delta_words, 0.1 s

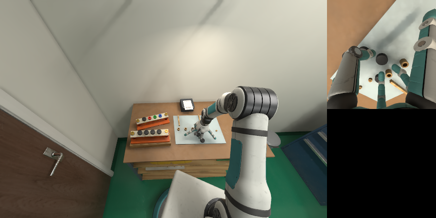R 288 843 462, 0 100 0, 13 0 99, 56, tips 0 -36 147, 113 -37 129, 21 29 146, -21 29 146, -113 -37 129. Base. Camera 1738, 0 76 65, 100 0 0

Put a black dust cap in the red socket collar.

R down 3 tipaway 0t500500500i500500499m500501500r500500500l500500500 B500500500
